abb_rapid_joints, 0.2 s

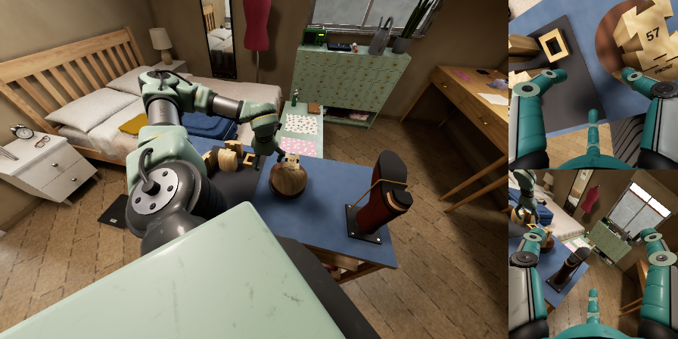R joints 37 58 -11 125 -85 52 -127, 461 -169 489, 43 90 -7, 90 -43 6, 142, tips 0 -82 147, 71 41 147, -71 41 147. L joints 107 86 -120 130 -142 93 -21, 361 454 196, 20 18 -96, 76 -65 4, 89, tips 0 55 147, 44 -26 147, -45 -26 146. Torso joints 436. Base. Head 58 49. Camera 65 67 688, 35 56 -76, 85 -53 0
T_ROB_R: MoveAbsJ [36.7,58.1,-11.4,125.4,-84.9,52.2,-127.1], vmax, fine, tool0;
T_ROB_R: g_MoveTo 142.1;
T_ROB_R: Set_thumb [0.0,-81.8,146.7];
T_ROB_R: Set_index [70.7,40.8,146.7];
T_ROB_R: Set_middle [-70.7,40.8,146.7];
T_ROB_L: MoveAbsJ [106.8,86.1,-120.0,129.7,-141.6,93.3,-21.0], vmax, fine, tool0;
T_ROB_L: g_MoveTo 89.3;
T_ROB_L: Set_thumb [0.0,54.7,146.7];
T_ROB_L: Set_index [44.5,-25.9,146.9];
T_ROB_L: Set_middle [-44.9,-25.7,146.5];
Set_torso [435.9];
Set_base [0.0,0.0,0.0];
Set_head [57.7,48.9];

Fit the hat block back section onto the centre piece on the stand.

T_ROB_R: MoveAbsJ [36.8,58.0,-11.6,125.2,-85.0,52.3,-127.2], vmax, fine, tool0;
T_ROB_L: MoveAbsJ [106.0,98.6,-118.9,131.6,-149.4,95.2,-47.9], vmax, fine, tool0;
T_ROB_L: g_MoveTo 85.3;
T_ROB_L: Set_thumb [0.0,51.9,146.7];
T_ROB_L: Set_index [42.6,-24.6,146.8];
T_ROB_L: Set_middle [-42.6,-24.5,146.5];
Set_base [0.2,-0.2,0.0];
